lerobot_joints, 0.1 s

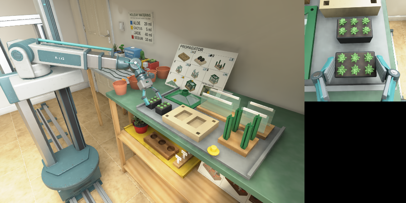R joints -50 79 54 62 -36 -57 -116, 560 435 866, 64 0 -77, 1 -100 0, 79. Torso joints 656. Base. Camera 1199 -114 1343, -67 56 -49, 66 75 -4
{"j1.pos": -50.0, "j2.pos": 79.5, "j3.pos": 53.9, "j4.pos": 62.1, "j5.pos": -35.6, "j6.pos": -56.8, "j7.pos": -116.4, "grip.pos": 82, "t1.pos": 656.4, "forward.pos": 0.0, "left.pos": 0.0, "turn_left.pos": 0.0}

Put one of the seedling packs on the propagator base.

{"j1.pos": -49.2, "j2.pos": 82.9, "j3.pos": 55.4, "j4.pos": 63.6, "j5.pos": -34.0, "j6.pos": -59.1, "j7.pos": -119.6, "grip.pos": 72, "t1.pos": 656.5, "forward.pos": 0.0, "left.pos": 0.0, "turn_left.pos": 0.0}
